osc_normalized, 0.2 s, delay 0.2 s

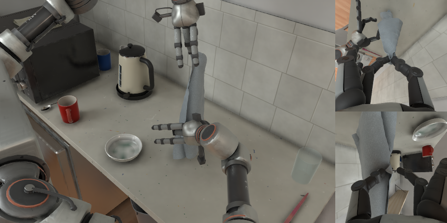R 575 -31 195, 17 85 -50, -98 19 0, 25, tips 0 -22 144, 23 103 129, 0 21 146, -23 103 129. L 629 18 439, 19 -17 -97, 74 67 3, 0, tips 0 8 145, 23 -78 145, 0 -8 147, -23 -77 145. Base. Camera 108 -647 857, 43 66 -61, 84 -54 1

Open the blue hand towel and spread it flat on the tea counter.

[-0.001, 0.004, 0.000, 0.000, 0.000, 0.000, 0.60, 0.000, 0.000, 0.000, 0.000, 0.000, 0.000, 0.000, 0.000, 0.000, 0.000, 0.000, 0.000, 0.000, 0.000, 0.000, 0.000, 0.000, 0.000, 1.00, 0.000, 0.000, 0.000, 0.000, 0.000, 0.000, 0.000, 0.000, 0.000, 0.000, 0.000, 0.000, 0.000, 0.000, 0.000]
